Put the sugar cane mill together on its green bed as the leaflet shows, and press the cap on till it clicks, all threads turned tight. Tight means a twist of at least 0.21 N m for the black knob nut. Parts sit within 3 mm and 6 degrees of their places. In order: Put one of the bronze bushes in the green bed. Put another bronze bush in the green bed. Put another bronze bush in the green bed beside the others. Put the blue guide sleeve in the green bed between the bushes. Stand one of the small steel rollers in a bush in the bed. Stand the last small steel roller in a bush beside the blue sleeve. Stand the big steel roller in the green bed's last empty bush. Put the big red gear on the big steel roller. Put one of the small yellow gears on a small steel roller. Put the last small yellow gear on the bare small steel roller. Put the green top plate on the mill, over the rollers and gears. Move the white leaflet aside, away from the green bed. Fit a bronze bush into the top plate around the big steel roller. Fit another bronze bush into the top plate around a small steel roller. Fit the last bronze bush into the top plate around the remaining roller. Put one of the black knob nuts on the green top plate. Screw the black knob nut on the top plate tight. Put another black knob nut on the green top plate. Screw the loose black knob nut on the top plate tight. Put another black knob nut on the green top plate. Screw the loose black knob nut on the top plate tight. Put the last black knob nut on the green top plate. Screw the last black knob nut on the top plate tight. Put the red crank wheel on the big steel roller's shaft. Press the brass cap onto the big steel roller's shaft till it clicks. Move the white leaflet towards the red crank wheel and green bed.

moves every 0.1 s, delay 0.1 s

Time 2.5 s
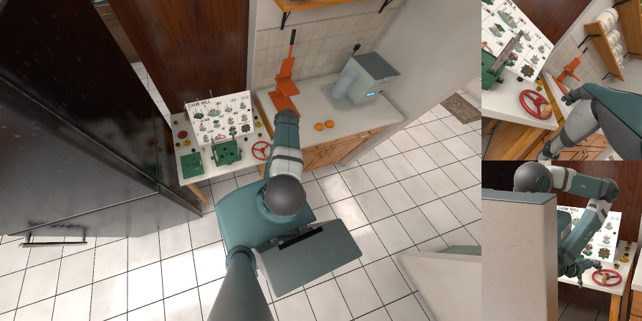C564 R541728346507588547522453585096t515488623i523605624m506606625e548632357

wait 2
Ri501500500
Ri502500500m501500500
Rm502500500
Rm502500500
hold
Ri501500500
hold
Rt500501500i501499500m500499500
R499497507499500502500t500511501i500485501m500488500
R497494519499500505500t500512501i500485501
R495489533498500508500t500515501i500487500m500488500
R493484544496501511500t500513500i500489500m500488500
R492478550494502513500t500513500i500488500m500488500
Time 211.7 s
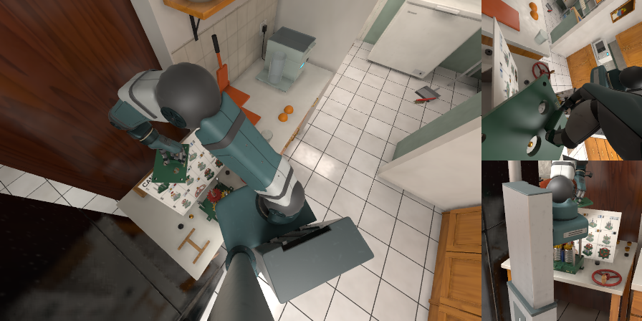C564 R434650320488595471599513499025t516517624i516570625m506545563e481548299

B458501482
B450502479
B443502479
B437503480
B432503481
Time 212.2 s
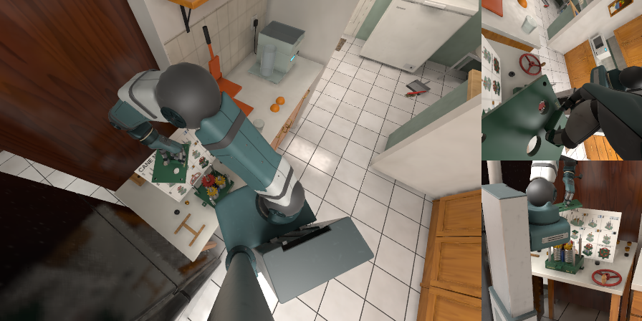C564 R434650320488595471599513499025t516517624i516570625m506545563e480548301

B429503482
B428503485
B429504485
B433503487
B438503491
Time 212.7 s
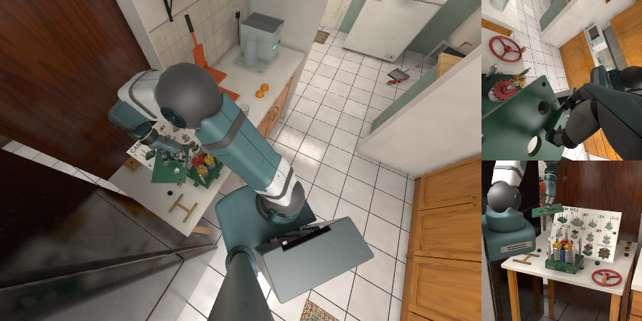C564 R434650320487595472599513499025t516517624i516570625m506545563e479548302

B444503493
B451503494
B461502498
R500498502 B471502501
B482502502
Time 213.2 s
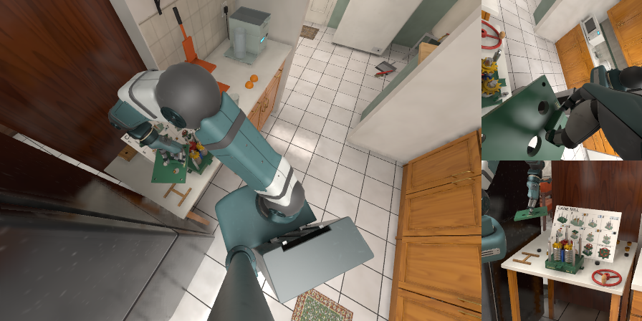C564 R434650320487595472599513499025t516517624i516570625m506545563e480548300

hold
hold
hold
Rt502529493
hold
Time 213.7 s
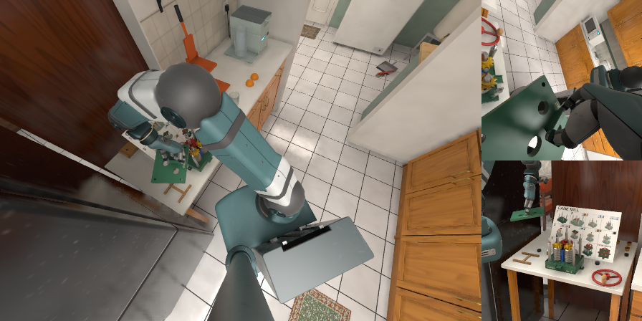C564 R434650320488595471599513499025t516517624i516570625m506545563e481548299

hold
hold
hold
hold
hold
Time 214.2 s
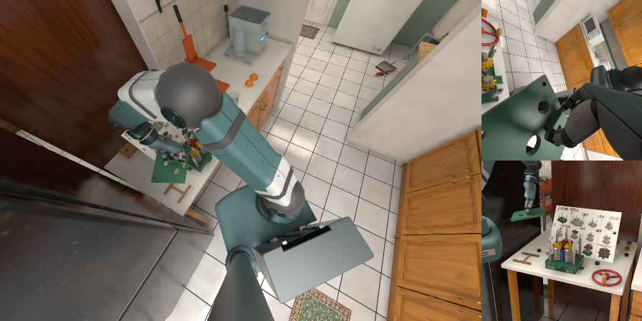C564 R434650320488595471599513499025t518517625i516570625m506545563e481548299

R502502510501503501500 B500500500
R502506521502507501500
R504511534502511501500
R504514542503513501500
R505515545503514501500
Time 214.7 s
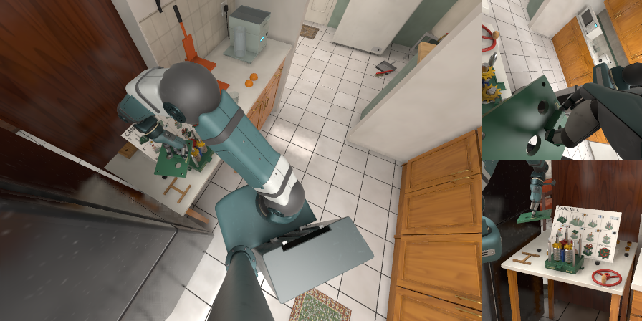C564 R435655332484596476598513486025t518517625i516570625m506545563e480552307

R504514545504515501500
R505511545504515501500
R505508544505515501500t500529492
R506503541505514501500
R506501536504512501500
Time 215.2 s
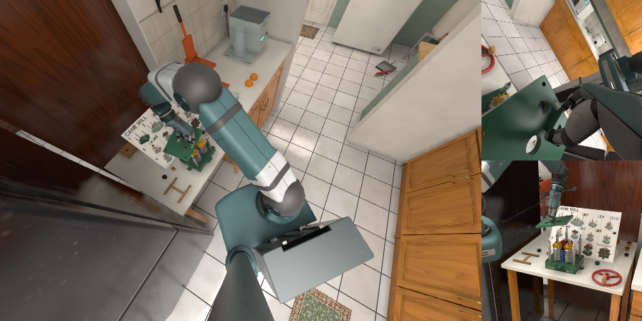C564 R437661356479597487592515462025t518517625i516570625m506545563e480561320

R505502527503509501500
R503505518503507500500
R501506508
R500504502
R500501499
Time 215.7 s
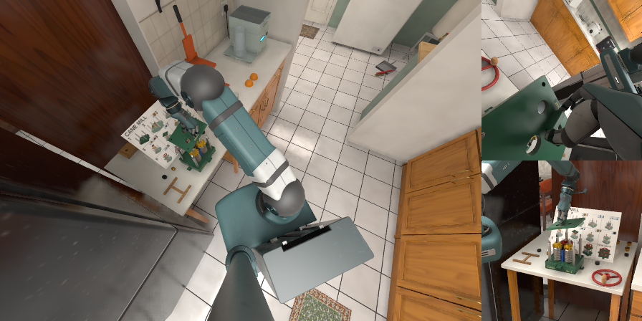C564 R439664365479597492587515454025t517517625i516570625m506545563e480565325

hold
hold
hold
hold
hold
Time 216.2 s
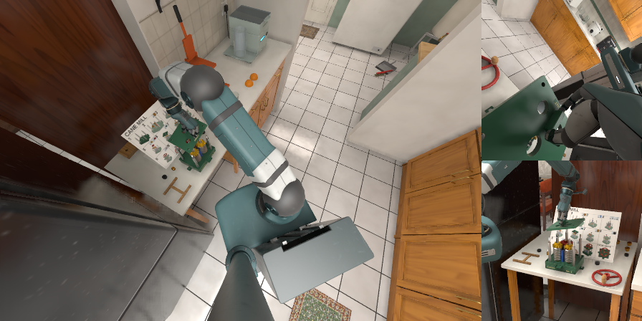C564 R439665365479597492587516454025t517517625i516570625m506545563e480565325

hold
R501498500
hold
hold
hold
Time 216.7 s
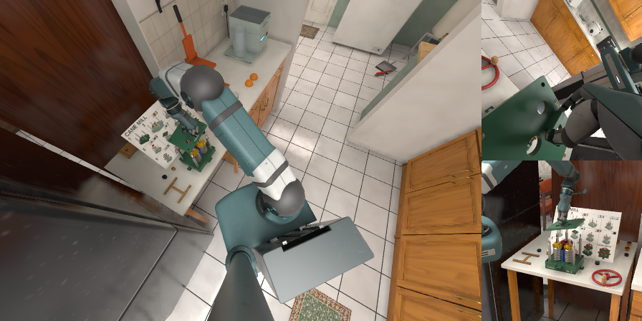C564 R439665365479597492587516454025t517517625i516570625m506545563e480565325

R501498499
R501501498501501501500
R500503498
R500503498501501500500
R500503499
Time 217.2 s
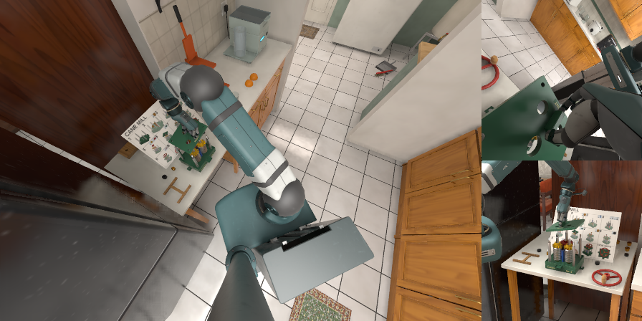C564 R439666364479597493587516453025t517517625i516570625m506545563e479565325

R501503500
R501504500
R501504499
R501504499
R500503500
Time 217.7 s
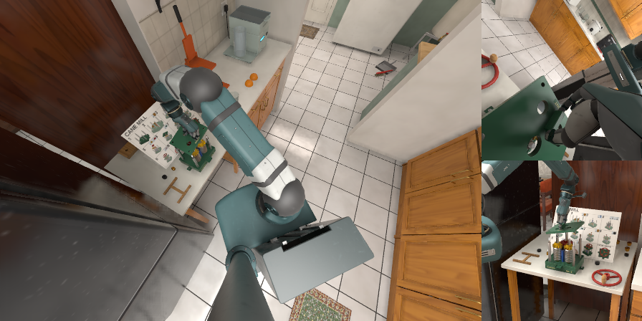C564 R439670364479598493587515453025t517517625i516570625m506545563e479567325

R500503500
R501503500
R501503500
R501503500
R501503500
